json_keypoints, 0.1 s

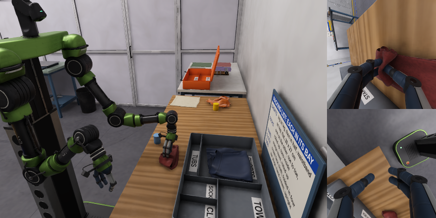R 421 -234 192, 0 0 -100, -91 42 0, 30, tips 0 -24 145, 12 23 147, -12 23 146. L 574 197 45, -11 -73 -67, 11 66 -74, 1, tips 0 11 145, 12 -6 147, -12 -7 148. Base. Camera 839 -819 849, -23 88 -42, 97 24 -5
{"right": {"points": [420.7, -233.3, 312.4, 443.9, -244.1, 192.4, 398.1, -223.2, 192.3], "thumb": [0.0, -24.3, 145.3], "index": [11.5, 23.2, 146.6], "middle": [-11.5, 23.0, 146.4]}, "left": {"points": [586.6, 285.3, 125.3, 575.1, 204.0, 37.2, 572.7, 190.3, 52.6], "thumb": [0.0, 11.3, 144.8], "index": [11.5, -6.5, 147.5], "middle": [-11.5, -6.6, 147.6]}, "base": [0.0, 0.0, 0.000]}

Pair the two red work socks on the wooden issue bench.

{"right": {"points": [420.7, -233.2, 312.4, 443.9, -243.9, 192.5, 398.2, -223.1, 192.3], "thumb": [0.0, -24.5, 145.3], "index": [11.5, 23.8, 146.4], "middle": [-11.5, 23.7, 146.5]}, "left": {"points": [584.9, 301.4, 114.5, 579.0, 212.2, 33.8, 578.2, 200.1, 49.7], "thumb": [0.0, -14.2, 131.1], "index": [11.5, 14.7, 136.4], "middle": [-11.5, 15.6, 136.2]}, "base": [0.1, 0.1, 0.000]}
